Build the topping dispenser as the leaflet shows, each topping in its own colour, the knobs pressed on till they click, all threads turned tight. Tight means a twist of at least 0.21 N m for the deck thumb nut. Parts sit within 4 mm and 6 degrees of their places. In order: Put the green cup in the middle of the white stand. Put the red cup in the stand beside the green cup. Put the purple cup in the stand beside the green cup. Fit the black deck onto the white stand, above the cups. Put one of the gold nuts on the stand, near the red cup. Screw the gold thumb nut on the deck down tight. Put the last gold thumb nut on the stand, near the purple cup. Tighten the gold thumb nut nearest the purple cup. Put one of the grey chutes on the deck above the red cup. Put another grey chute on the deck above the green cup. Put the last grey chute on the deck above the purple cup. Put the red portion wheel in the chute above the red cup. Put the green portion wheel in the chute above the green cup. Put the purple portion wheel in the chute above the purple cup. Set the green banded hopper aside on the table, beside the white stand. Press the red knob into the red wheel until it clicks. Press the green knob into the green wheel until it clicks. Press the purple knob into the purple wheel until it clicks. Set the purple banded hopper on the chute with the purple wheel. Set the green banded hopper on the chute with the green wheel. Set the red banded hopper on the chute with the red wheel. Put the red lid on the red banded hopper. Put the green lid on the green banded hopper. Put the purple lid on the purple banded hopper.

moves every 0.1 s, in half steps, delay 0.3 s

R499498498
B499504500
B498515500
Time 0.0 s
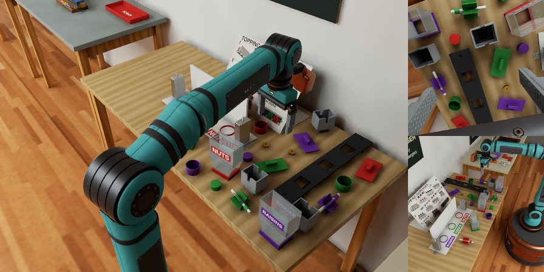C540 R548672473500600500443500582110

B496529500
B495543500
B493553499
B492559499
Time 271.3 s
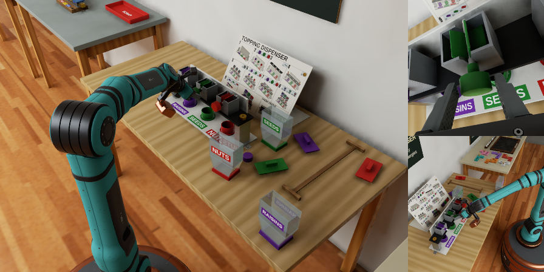C540 R484709575544568559558528424049

R479436432503502519500
R496438422505506529505
R514446422505508538500
R528458426503508544500
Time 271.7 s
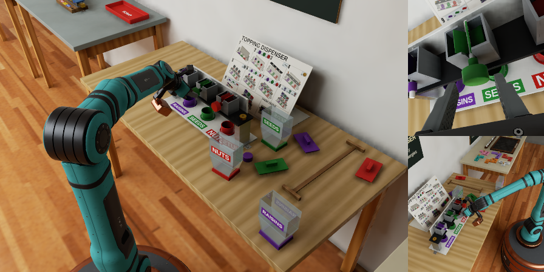C540 R481702569544568559558529424049

R540468432503508546500
R547476436503510546500
R553484439500510546500
R556492444499512544500
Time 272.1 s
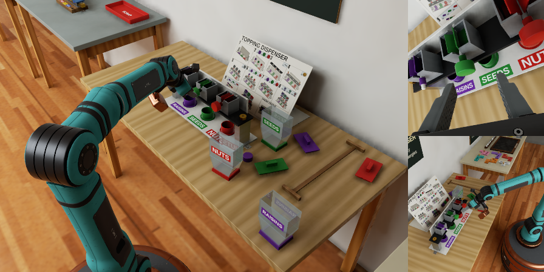C540 R482693556531574559547542423054

R561502448497512545500
R563512452495512544500
R563524456495512544500
R563532461492512543500
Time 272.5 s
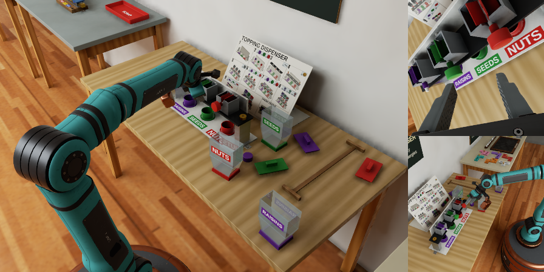C540 R491690545512580558529554421054

R559540463489512542500
R558544464488512541500
R556548465486512542500
R555548463486512542500
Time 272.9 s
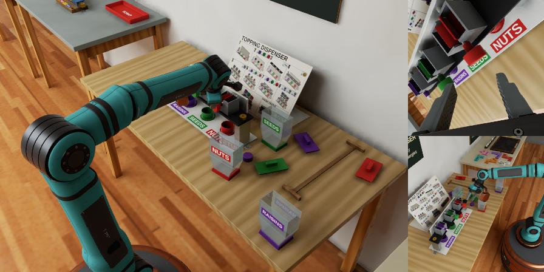C540 R503694537493583556507556418054

R555550463484512541500
R552550462481512540500
R550552461481512540500
R550554461478512539500
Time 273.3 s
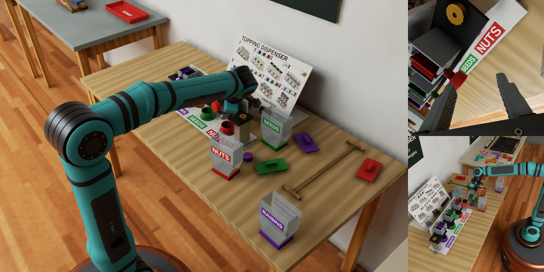C540 R513702531475583550487549414054

R548556462477510538500
R544558464476510539500
R541564466476510536500
R538568465475508534500
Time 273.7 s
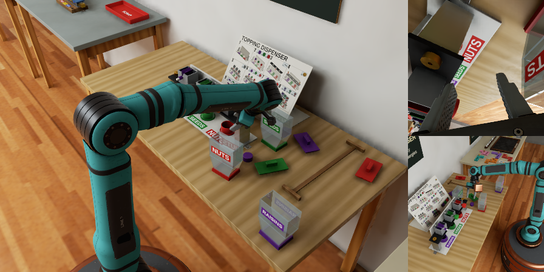C540 R523712524458580543470533411054

R528572473480506527500
R521572480484504520500
R510560490
R503544494496500505500
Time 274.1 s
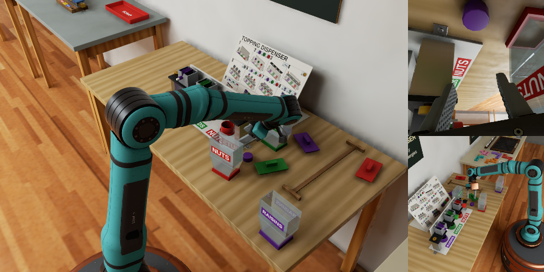C540 R531723518442574535459511409054

R499524498498500501500
hold
hold
hold
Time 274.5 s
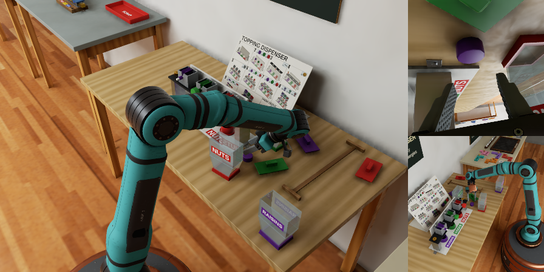C540 R534735516436571531457501410054

R499506498
R499514498
R500528500
R500536500
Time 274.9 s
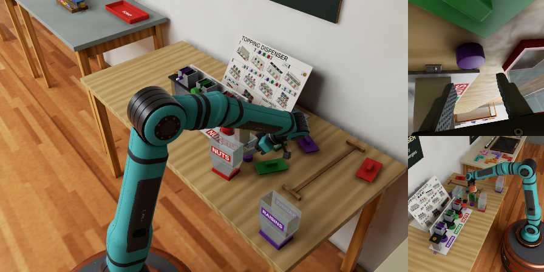C540 R534736516436571531457500410054

R500538500
R499534498
R499524498
R499514498
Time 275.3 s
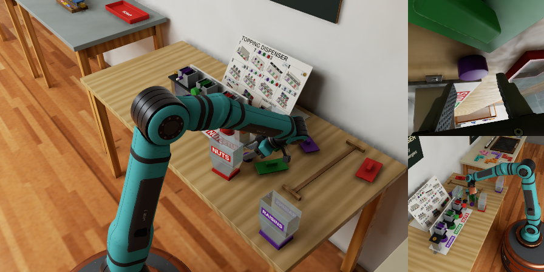C540 R534742516436571531457500410054

hold
hold
R498498501499500498460
R498498501499500498460
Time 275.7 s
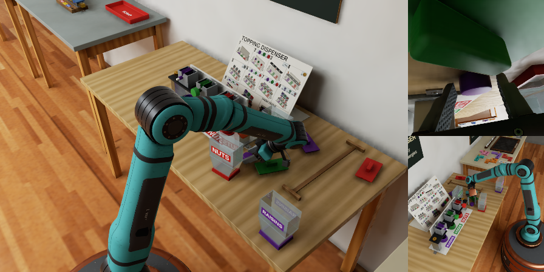C540 R534746515436571531457500410054

R497498499500500500460
R499498498500500500490
R499498498500500500490
R500498500500500500490
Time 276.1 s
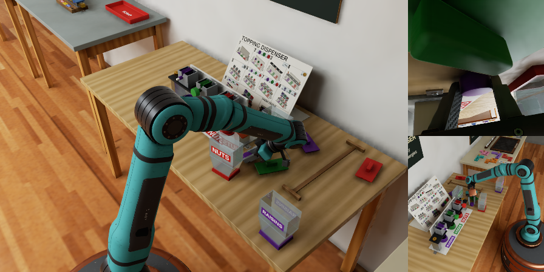C540 R534746516437571530457500410039

hold
hold
hold
hold
R499484498
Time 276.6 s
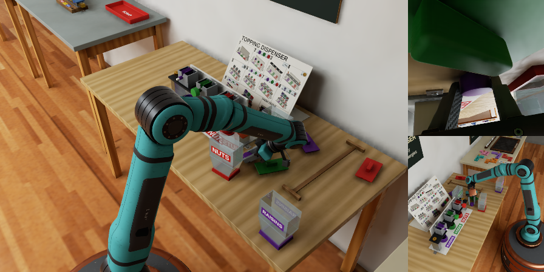C540 R534746516436571530457500410039

R499466498502500499500
R496438500504500498500
R490416503508498493500
R480396509513496486500
R464388513518496479500
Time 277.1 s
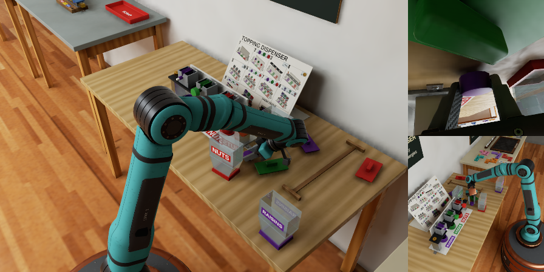C540 R534743516436571531457500410039

R445390521524494473500
R429400528528494468500
R416416535529492466500
R408428539528492464500
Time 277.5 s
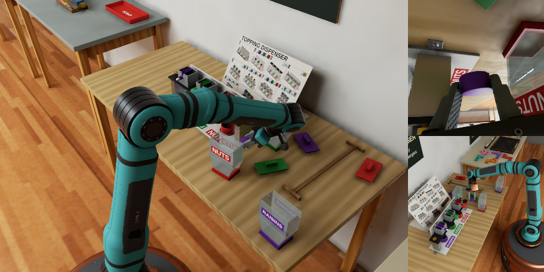C540 R530725517442574535459512409039

R402440542525492463500
R399446544524492461500
R396454548522492461500
R395456551522492461500
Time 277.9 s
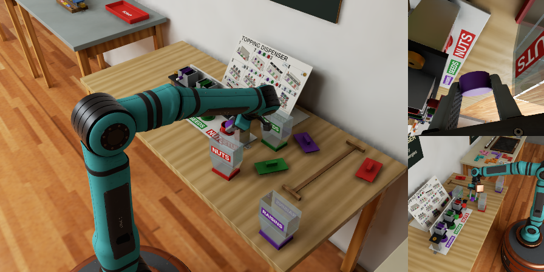C540 R515711524457578546469535412039

R397462554521492459500
R398464559519490460500
R399468562518490458500
R400470567516490459500
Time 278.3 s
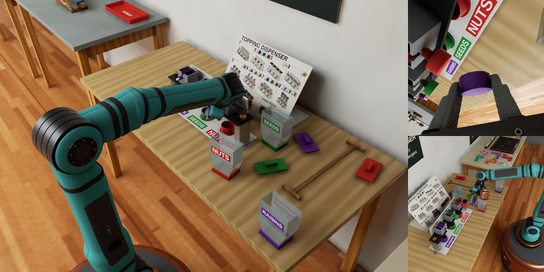C540 R499704531472580553482550415039

R402474570515492457500
R404478575513492457500
R408484582511492458500
R414492588508492457500
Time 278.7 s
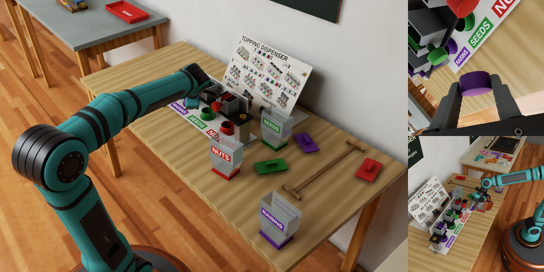C540 R479698544491578562504562422039

R422502595508492457500
R430510600507492455500
R444524606505492456500
R458534610503492455500
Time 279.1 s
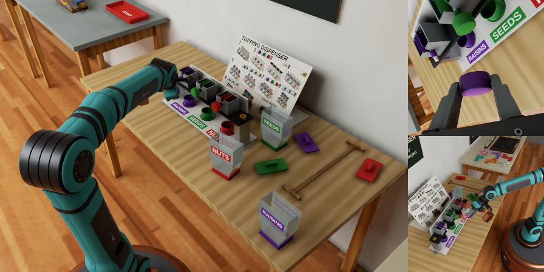C540 R465695557507575566522563426039

R477546611503494460500
R492548605503496464500
R511546590502498474500
R522534573501498481500
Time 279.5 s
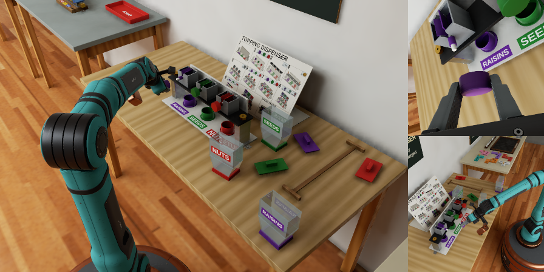C540 R454700578526568569545555429039

R528518551
R528506530
R519498514
hold
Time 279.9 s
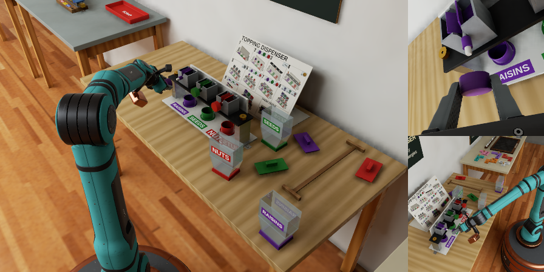C540 R455708594535563570554547430039

hold
hold
hold
R503498501499500498500
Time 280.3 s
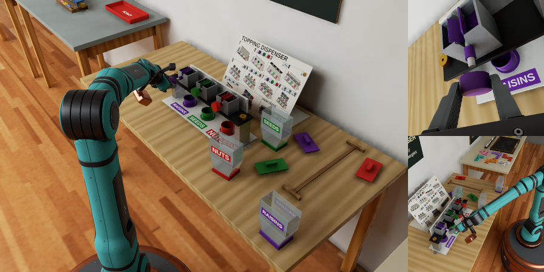C540 R458709598536562570554547430039

R506496503496500497500
R509496504
R509496504
R509496504
R510496506
R510496506
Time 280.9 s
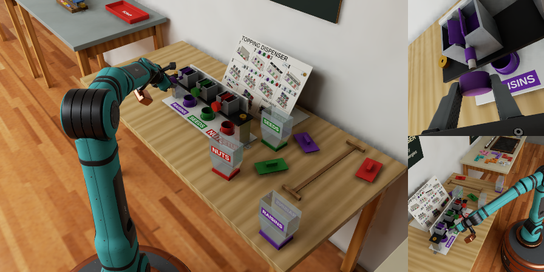C540 R459709598536563569555545430039

R510496506
R510496506
R510496506
R510498506
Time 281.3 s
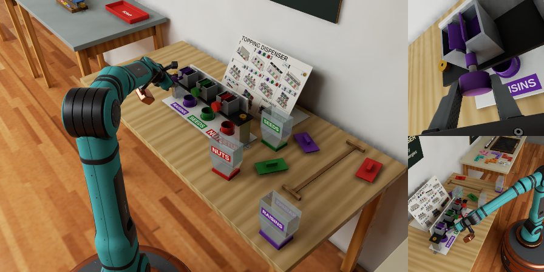C540 R461709600536563569555545430039

R509498504
R509498504
R509496504
hold
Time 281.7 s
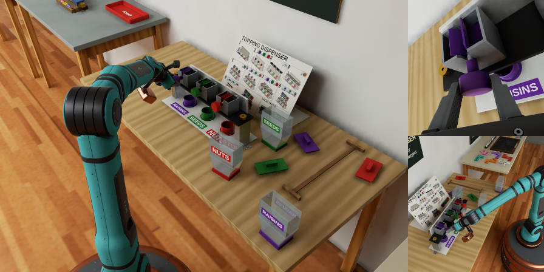C540 R463709601536563569555545430039

hold
R503498501
R500498500
R499498498
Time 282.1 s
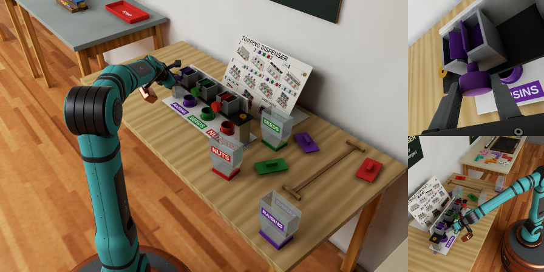C540 R464709602536563569555545430039

R496498497
hold
R498496496
hold
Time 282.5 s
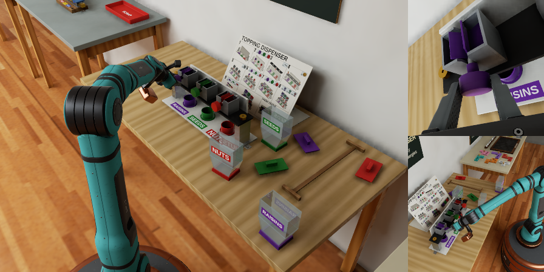C540 R464709602536563569555545430039

hold
hold
hold
R498496496
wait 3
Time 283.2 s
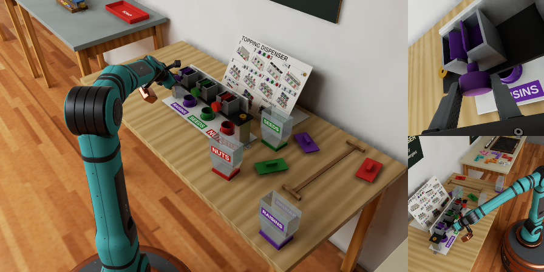C540 R464709602536563569555545430039

R498496496500500500510
hold
hold
hold
hold
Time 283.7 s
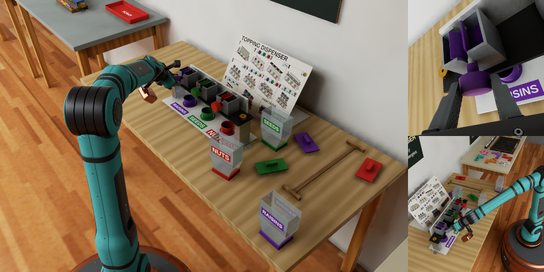C540 R463709602536563569555545429039

hold
R495486487
R487474473
R478458451
R477448433
R492448411500502504500
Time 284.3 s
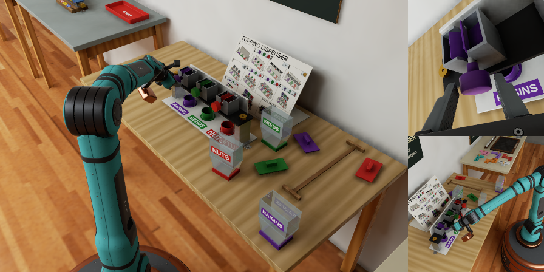C540 R463708601536563568555545429049

R514452392499506510526
R534464379495510516500
R545472375494514522500
R554482374493518524500
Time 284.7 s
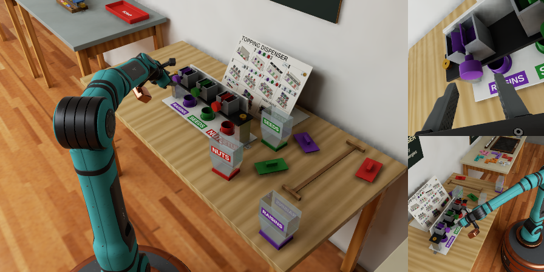C540 R460700588536564568554546429050

R560486376492522527500
R564490376492524527500
R567492377490524528500
R568492378490526528500
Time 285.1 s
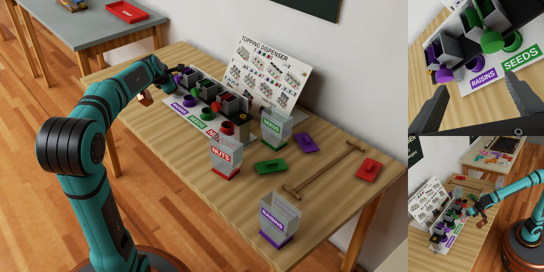C540 R469695566533570563541550423075

R568494378490526528500
R569492380489528526500
R570492377488528525500
R571492379488528525500
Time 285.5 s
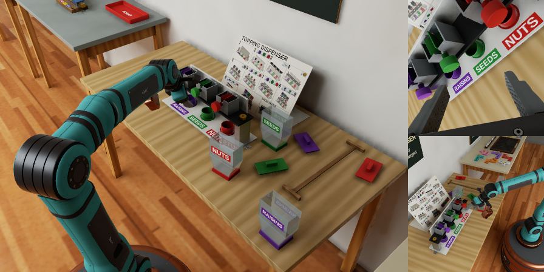C540 R480694545528579555520551416075

R570492377487528523500
R570492377487528523500
R570492377486530521500
R571494379486530521500
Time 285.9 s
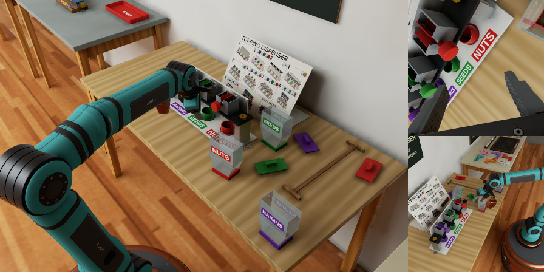C540 R493693523523586546498547412075

R571494379486532519500
R571494376485532518500
R571494376485532518500
R570494375485532518500
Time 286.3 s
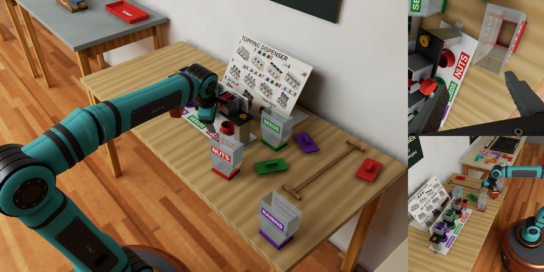C540 R505692501517592536476539411075

R570496377484532516500
R571496376481532515500
R571500376481532515500
R571502376481532515500
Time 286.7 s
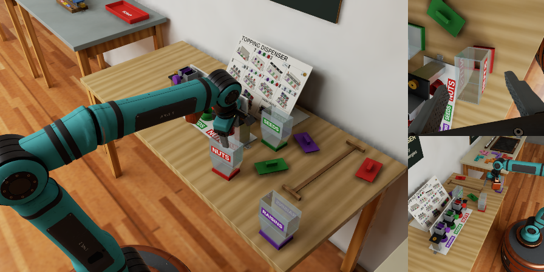C540 R518691480512596526456528415075

R570502375482532512500
R570506375482532512500
R570510377481530511500
R569518380482526510500
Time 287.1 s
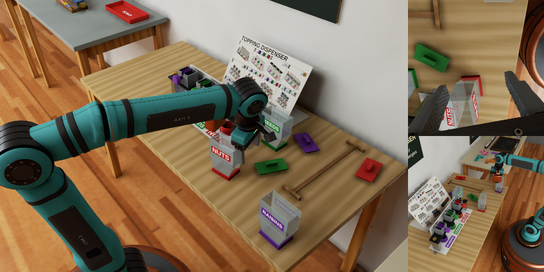C540 R530691458506599514438515423075

R565528389485520506500
R555540408490514503500
R539548433494508501500
R522548461496504500500
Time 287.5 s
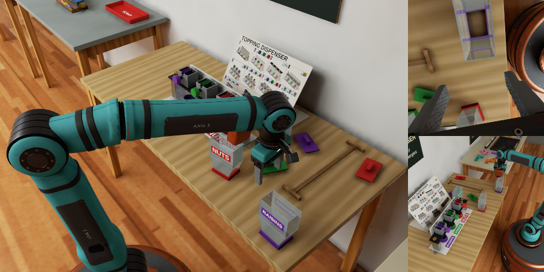C540 R542694437501600504425503434075

R510540481
R502526495
hold
hold
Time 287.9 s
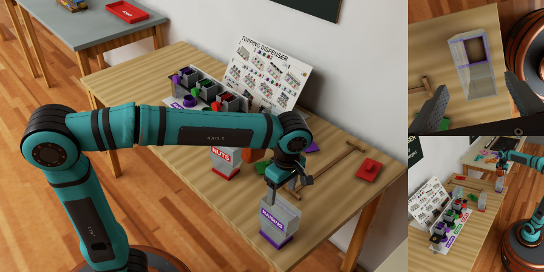C540 R549702426499600501422500438075

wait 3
R498498501
R498500501
hold
R498498501
hold
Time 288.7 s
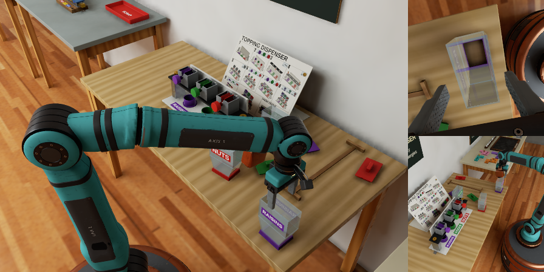C540 R549705426500600501422500438075

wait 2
R497508499
R497518499
R497536499499500498500
R500550500
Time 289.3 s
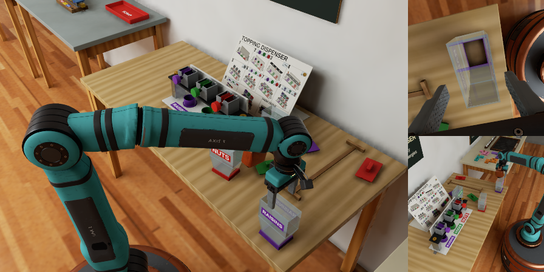C540 R549705426500600500422500438075

R498556501
R500550500
R497534499
R497520499
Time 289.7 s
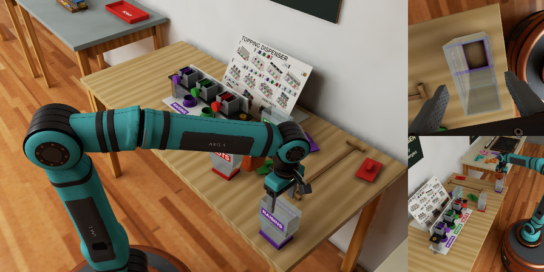C540 R549711426500600500422500438075

hold
hold
hold
R497498499500500500460
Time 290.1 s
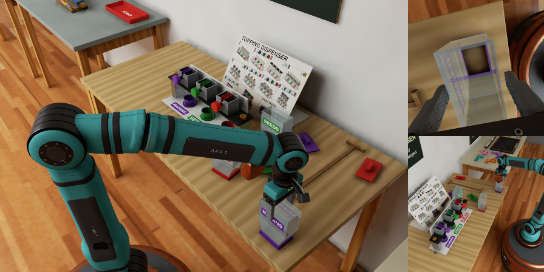C540 R549718426500600500422500438075

R497498499500500500460
R499498498500500500460
R500498500500500500490
R500498500500500500490
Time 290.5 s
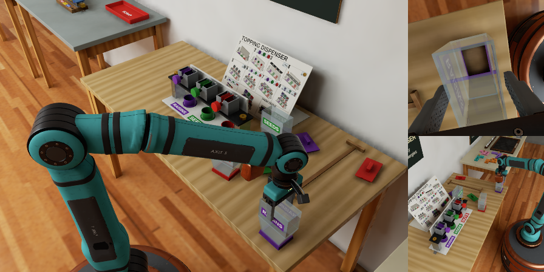C540 R549719426500600500422500438062

R498498501500500500490
hold
hold
hold
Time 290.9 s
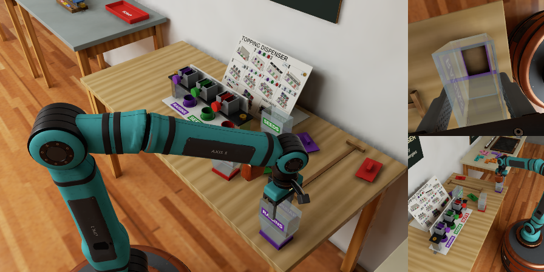C540 R549719426500600500422500438058

hold
R497482499
R496466502
R492440511
R487424526
R478412551
R468412575
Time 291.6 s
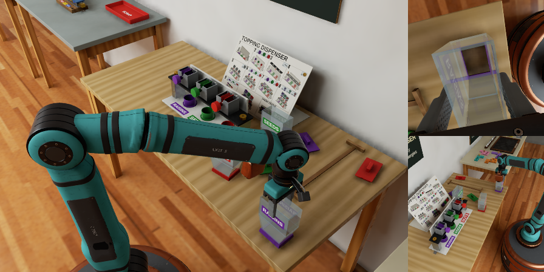C540 R549715426500600500422500438058

R461418592
R457424601
R456430606
R455432609
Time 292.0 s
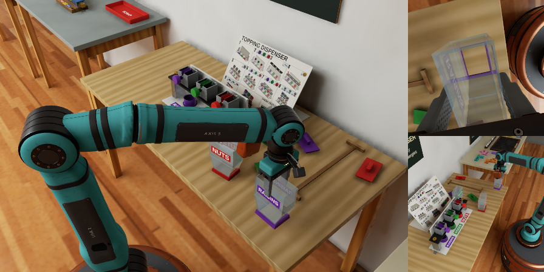C540 R545701436500600500422500438058

R456438611
R454442612
R452444613
R452446613
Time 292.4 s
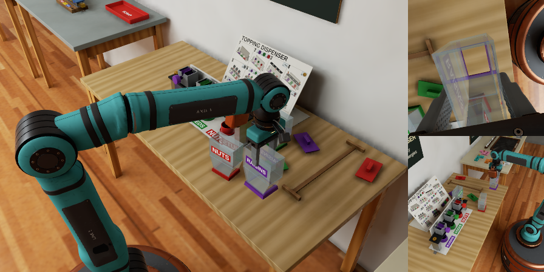C540 R538688455500600499422500438058

R452446613
R453448615
R452450616
R453454617
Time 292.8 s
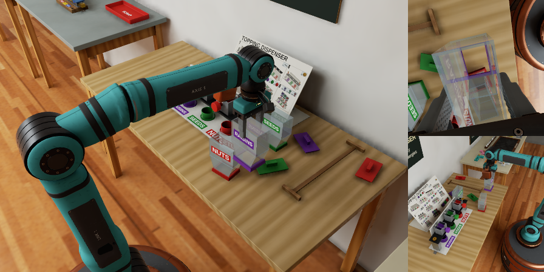C540 R530679475500600499422500438058

R453456617
R451458618
R451460618
R452462620
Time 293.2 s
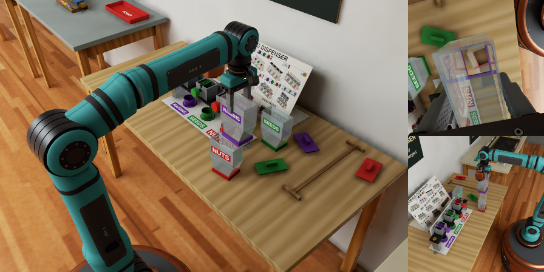C540 R521670496500600499422500438058

R452466620
R452468620
R450472621
R451476623
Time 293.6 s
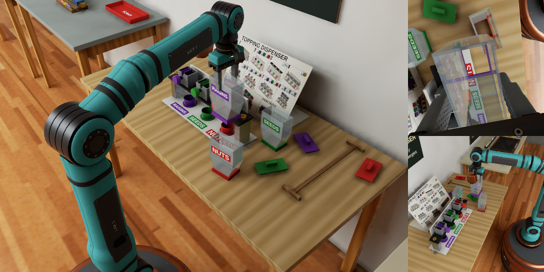C540 R513663517500600500422500438058

R451480623
R451482623
R450486621
R450488621
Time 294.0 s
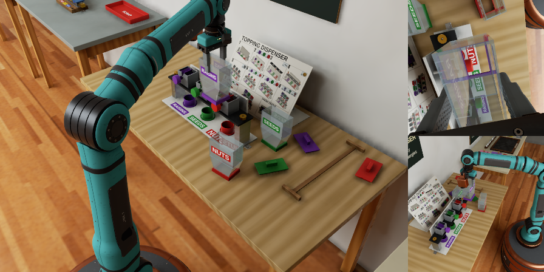C540 R504658539500600500422500438058

R450492621
R450492621
R450496621
R452500620
